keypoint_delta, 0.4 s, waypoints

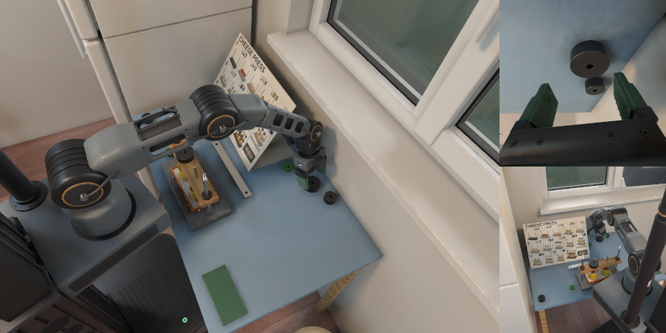R 232 897 613, 23 94 -25, 72 1 69, 78. Base. Camera 965, 2 81 59, 100 -3 0

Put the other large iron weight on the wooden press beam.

R513508501501501502501500502 B500500499
